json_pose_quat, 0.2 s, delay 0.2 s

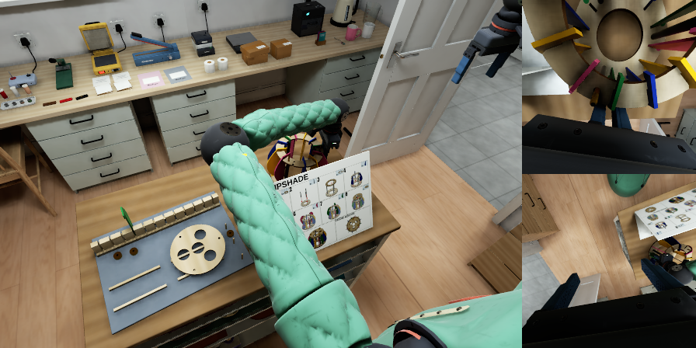R 630 -393 536, 0 0 -100, 0 100 0, 110. L 825 -118 118, 0 1 -100, 99 -15 0, 11. Base. Camera 107 410 970, 61 -22 -76, -31 -95 3
{"right": {"position": [0.630, -0.393, 0.536], "rotation": [0.001, 0.000, -1.000, -0.001], "gripper": 0.110}, "left": {"position": [0.825, -0.118, 0.118], "rotation": [0.004, -0.760, -0.650, -0.001], "gripper": 0.011}, "base": [0.000, 0.000, 0.000]}

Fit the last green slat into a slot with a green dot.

{"left": {"position": [0.825, -0.118, 0.129], "gripper": 0.018}}
